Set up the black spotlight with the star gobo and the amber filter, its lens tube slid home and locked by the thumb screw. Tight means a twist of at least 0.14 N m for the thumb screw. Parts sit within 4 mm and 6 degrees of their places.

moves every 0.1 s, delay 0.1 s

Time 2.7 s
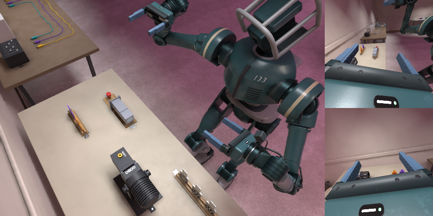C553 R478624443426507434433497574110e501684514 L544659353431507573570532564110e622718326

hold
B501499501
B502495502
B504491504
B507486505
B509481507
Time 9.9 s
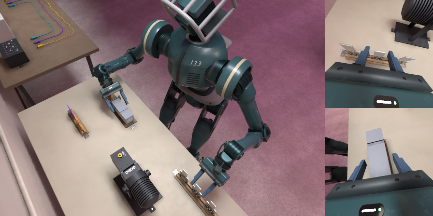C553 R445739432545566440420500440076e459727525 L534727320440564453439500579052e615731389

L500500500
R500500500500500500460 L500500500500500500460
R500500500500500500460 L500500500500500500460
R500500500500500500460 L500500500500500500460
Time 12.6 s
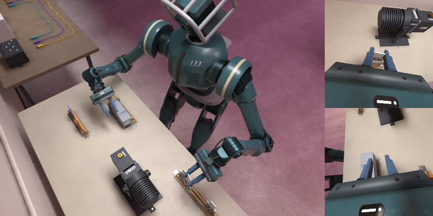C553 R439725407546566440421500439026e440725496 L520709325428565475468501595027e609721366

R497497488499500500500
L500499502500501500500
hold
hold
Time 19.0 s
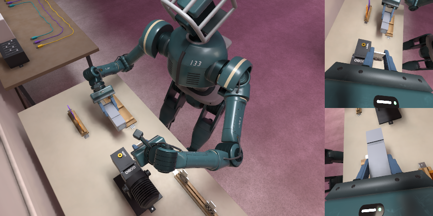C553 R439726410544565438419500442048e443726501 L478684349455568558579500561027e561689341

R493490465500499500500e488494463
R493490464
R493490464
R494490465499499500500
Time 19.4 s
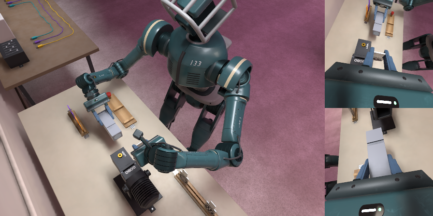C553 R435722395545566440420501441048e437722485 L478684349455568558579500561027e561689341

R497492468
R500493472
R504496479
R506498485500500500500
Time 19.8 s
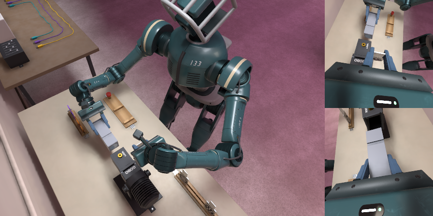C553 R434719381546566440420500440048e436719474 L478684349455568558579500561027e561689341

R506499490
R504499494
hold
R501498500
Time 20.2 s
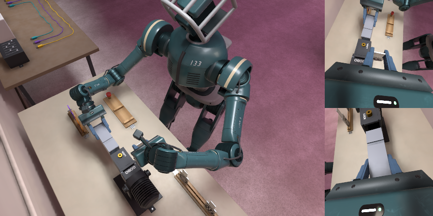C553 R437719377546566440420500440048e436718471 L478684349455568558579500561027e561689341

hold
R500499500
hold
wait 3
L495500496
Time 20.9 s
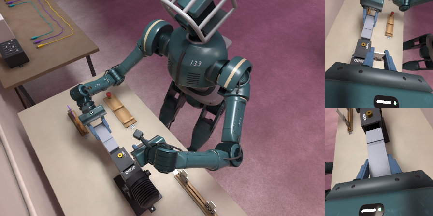C553 R437719377546566440420500440048e436718471 L478684349455568558579500561027e561689341

L488501490501501500500
L480503484
L476504481
L478505482500500501500
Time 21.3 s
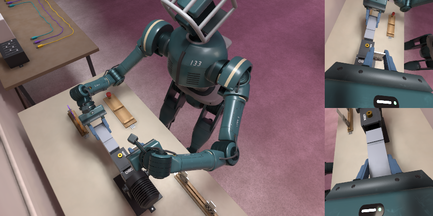C553 R437719377546566440420500440048e436718471 L471685344456567560580499560027e553684342

L483506486
L490508492
L496510497
L500515500
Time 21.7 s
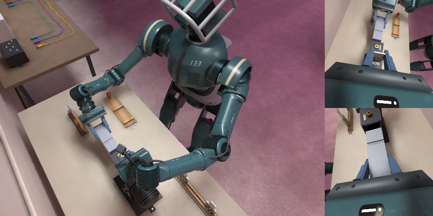C553 R437719377546566440420500440048e436718471 L465688339455567560580500560027e548682343

L501520500
L500526500
L500526500
L500524500
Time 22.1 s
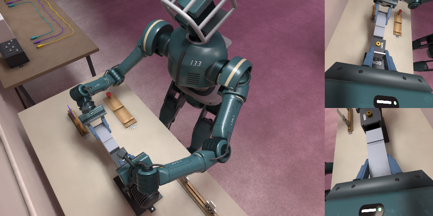C553 R437719377546566440420500440048e436718471 L465698339455567559580500560027e550688344

L500519500
L500513500
L501507500
L501503500
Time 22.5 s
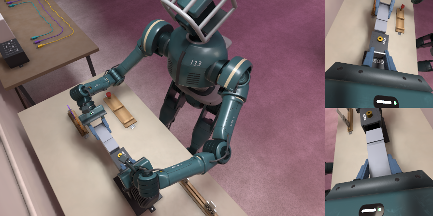C553 R437719377546566440420500440048e436718471 L465705339455567559580500560027e551691344

hold
L500502500
hold
R501499500 L500502501500500500515
R502499499
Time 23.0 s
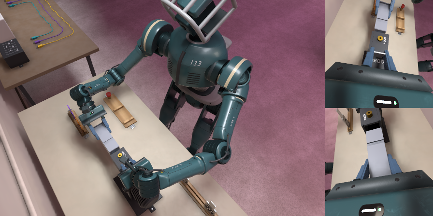C553 R437719377546566440420500440048e436719471 L465705339455566560580500560032e551691344

R503500497 L501500500
R505500495499499499500e504503494 L503493496
R507500493 L506486493
R508499492 L510482491500497500500
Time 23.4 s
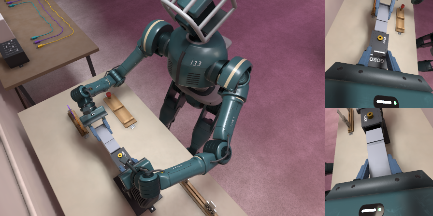C553 R439719375547565440421501439048e437719469 L466703338455566560580500560042e551690344

R508498490 L512481491500494500540
R511499486 L513486495500490501540
R515500481 L513494499501485501540
R518499477 L514499503501483501540
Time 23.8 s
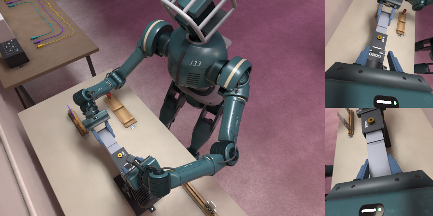C553 R444719369547565440421501439048e439719464 L472697335446566552570501572060e561692341

R519499477 L514499504501482502540
R517499479 L514499504501482502540e534518504
R514499483 L514499504501482502500
R509499488e507500489 L513499504501482502500
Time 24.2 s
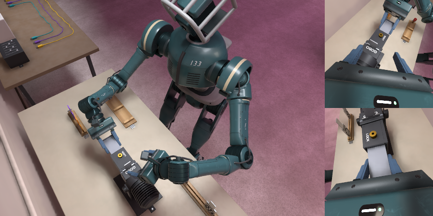C553 R451719359547565440421501439048e442718457 L478697337431563536547501588096e576699342

R505499493 L514499504500482502500
L515500504500482502500
L515500503501482502500
L515500502501482502500
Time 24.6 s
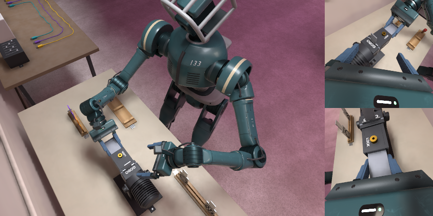C553 R452719358547565440421501439048e443718455 L484697338422561515521502598109e590701344

L515500503501482501500
L516500503501481501500
L516500502501482502500
R502499498 L514500502501484502500
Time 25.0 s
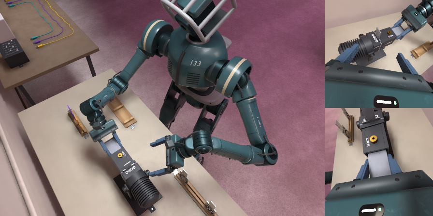C553 R452719358546566440421501439048e443718455 L491696339419559494493501600109e601701347

L512500502501486501500
L509500501501490501500
L506500500500494501500
L503500500500497500500
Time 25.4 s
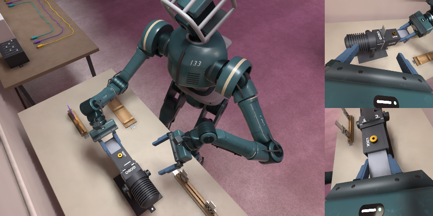C553 R452719358546565440421501439048e443718455 L495696340420557481477500597109e605701348

hold
hold
hold
R502500498500500500510 L500500499
hold
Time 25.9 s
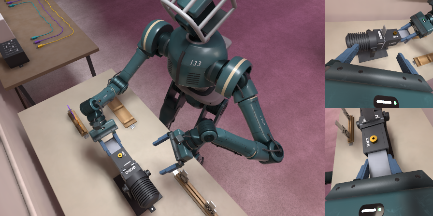C553 R452719358547565440421500439051e443718455 L495696340420558481476500597109e605701348

hold
hold
R499496501500500500518
R498487502
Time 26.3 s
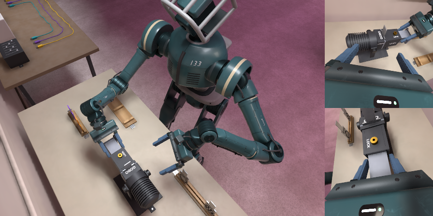C553 R452718358547565440421501439066e443717455 L495696340420558481477500597109e605701348

R497479506
R496474512501498501500
R493478522502495504500
R491490535504492508500
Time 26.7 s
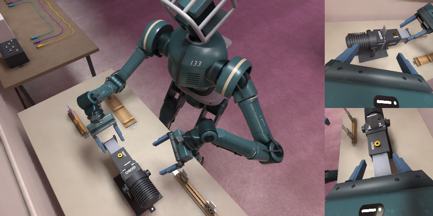C553 R451709363547568443423499436076e438713456 L495696340420557481477500597109e605701348

R489501545505490510500e487499522
R488507550505489511500e483497531
R488510552506488511500e474487542
R487511553507487512500e472480547
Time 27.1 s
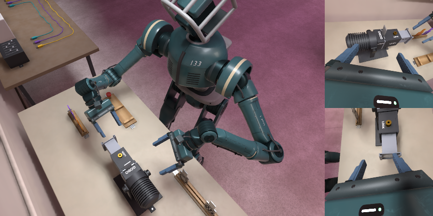C553 R446711384543579456435493425076e430710469 L495696340420557481477500597109e605701348

R487511553506487512500e476478547
R487511553506488511500e481476547
R486510553507488511500e486476546 L500500500
R486510553507488512500e492481542
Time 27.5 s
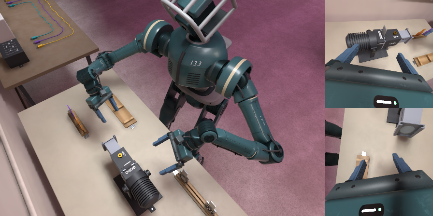C553 R440715407534589471451490413076e422700490 L495696340420557481477500597109e605701348

R487510552506487512470e494478544
R486510552506488511500e497473546
R486509552507488511500e501473546
R486509552507488512500
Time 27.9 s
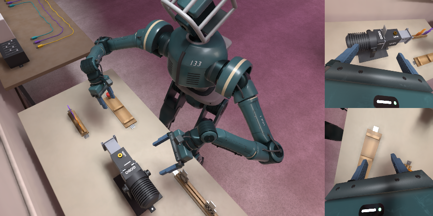C553 R434720430522596485470492405058e421690510 L495696340420557481477500597109e605701348

R486510550506488511500
R487510546506489510500
R488512539505491509500
R490515530504493508500
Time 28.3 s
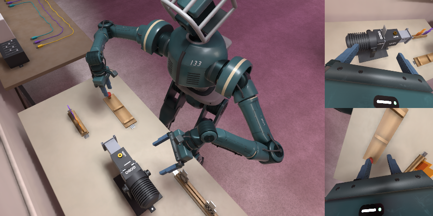C553 R429724450508600495487496401046e426676528 L495696340420557481477500597109e605701348

R492516522503494506500
R494516515502495504500
R496514510502497503500
R498510506501499502500
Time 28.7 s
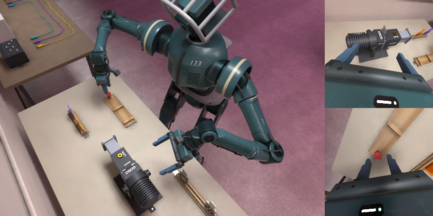C553 R426731458501600499494499400046e429670533 L495696340420557481477500597109e605701348

R499505503501499501500
hold
hold
hold
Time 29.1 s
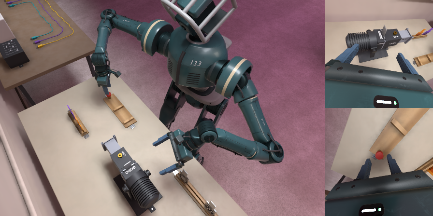C553 R426732459500600500495500400046e429669534 L495696340420557481477500597109e605701348

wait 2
R499503499
R499507499
R499513500
R498517500499500501500
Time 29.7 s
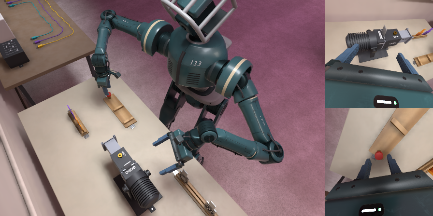C553 R426735459500600500495500400046e429671533 L495696340420557481477500597109e605701348

R498518499
R499517500
R500513500
R499509500
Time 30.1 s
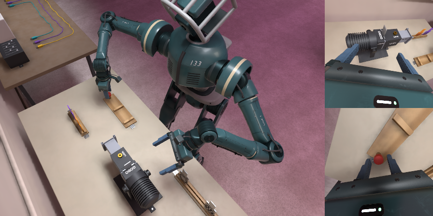C553 R425743458500600499495499400046e429673533 L495696340420558481477500597109e605701348

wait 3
R501500500500500500460
R500500500500500500460
R500500500500500500460
hold
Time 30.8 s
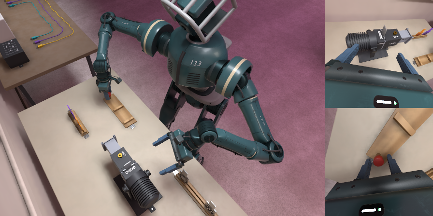C553 R425744458500600499495499400046e429673533 L495696340420557481477500597109e605701348

hold
R500500500500500500460
R500500500500500500467
hold
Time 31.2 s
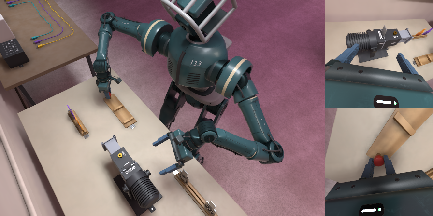C553 R425744458500600499495499400027e429673533 L495696340420557481477500597109e605701348

hold
hold
R500495500
R501488499
R503481493500497500500
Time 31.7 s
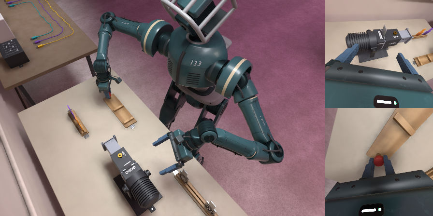C553 R425742458500600499495499400026e429672533 L495696340420558481477500597109e605701348

R505477485500494500500
R509476470499489499500
R512477463500485499500
R514478458500482500500
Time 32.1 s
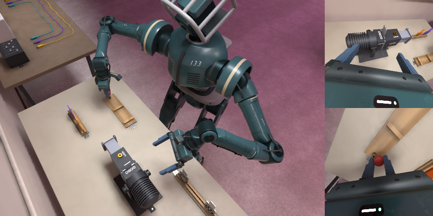C553 R428733450500600499508499400027e425684523 L495696340420557481477500597109e605701348

R515478456500482500500e486526443
R515479456500482500500e485504445
R514479456500482500500e486489447
R514478456500482500500e489483448
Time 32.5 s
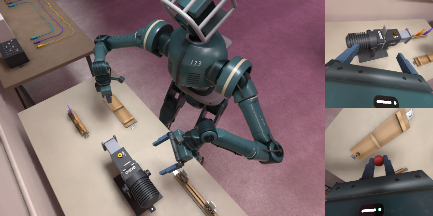C553 R434723430500600500535500406027e418689498 L495696340421558481476500597109e605701348

R515477456499482500500e492476451
R515478456499482500500e495471454
R514478456499482500500e499467455
R514477455499481500500e503463456
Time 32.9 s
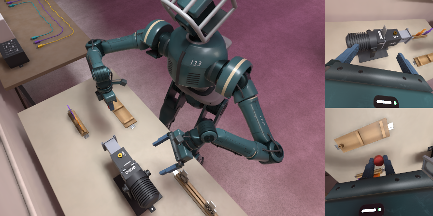C553 R440713411500600500559500419027e415677477 L495696340421558481476500597109e605701348

R515477456499481500500e507465458
R515478456499482500500e511467459 Le501499500
R514479456500482500500e515470461
R513481456500482500500
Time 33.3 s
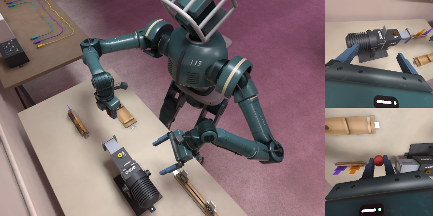C553 R446704392500600500579500439027e420662458 L495696340420557481477500597109e605701348

R514485456499482500500
R513490456499482500500
R512495456499482500500
R512500456499482500500
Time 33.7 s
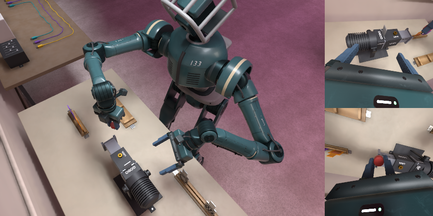C553 R452698372500600500593500463027e431658441 L495696340420558481476500597109e605701348

R511504456499482500500
R509507460499484500500
R508507466499486501500
R505506477499490501500
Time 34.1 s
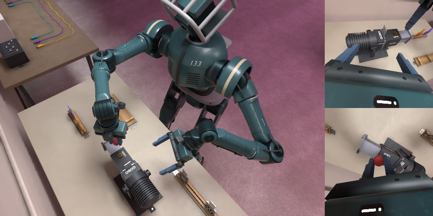C553 R456700354500600500599500488027e445657426 L495696340420558481476500597109e605701348

R503504486499494500500
R501502493
hold
hold
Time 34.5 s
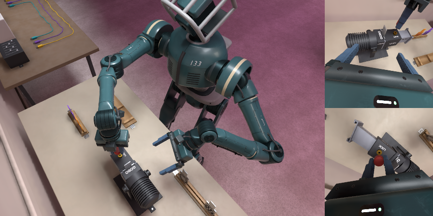C553 R457701349500600499600500496027e449657423 L495696340420557481477500597109e605701348

hold
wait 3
R500503502501500500500
R501506503502500500500
R502508503
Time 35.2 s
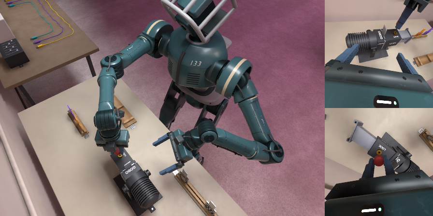C553 R458702349500600500600500496027e449658423 L495696340420557481477500597109e605701348

R502509502501500500500
R500509502
R500508501
R500506500
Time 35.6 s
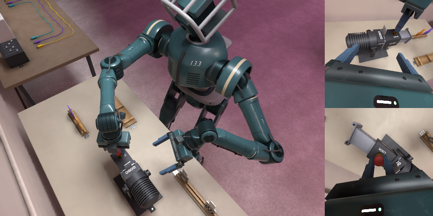C553 R458705350500600501600500496027e448660424 L495696340420557481477500597109e605701348

R499505500
hold
hold
hold
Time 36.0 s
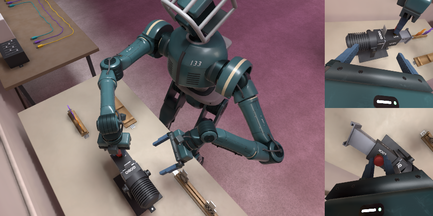C553 R458707350500600501600500496027e448661424 L495696340420557481477500597109e605701348

R499502500
R499504500
R499505500
R499505500501504500500
R499503500501523500500
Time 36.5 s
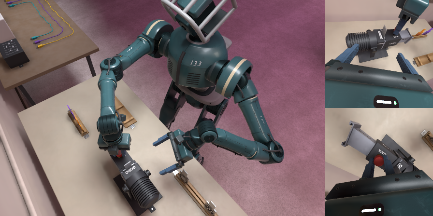C553 R458709350501600502600499494027e448661424 L495696340420557481477500597109e605701348

R499502500501544501500
R499502500501554501500
R499502500501555502500
R499501500501555502500
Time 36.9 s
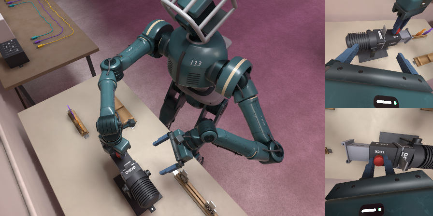C553 R458709350501600501571500429027e448661424 L495696340420557481477500597109e605701348

R499501500501556501500
R499501500501556501500
R499501500501556501500
R499501500501556501500
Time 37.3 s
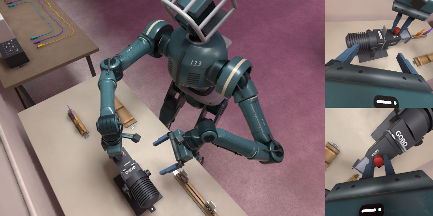C553 R458709350501600501495501400026e448661424 L495696340420557481477500597109e605701348

R499501500502555501500
R500501500502555501500
R500501500501556501500
R499501500501556501500
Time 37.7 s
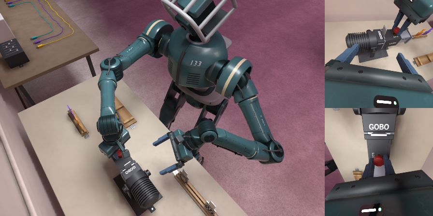C553 R458709350500600501422501437026e448661424 L495696340420557481477500597109e605701348

R499501499501555501500
R499501499501555501500
R499501499501555501500
R499501499500555501500
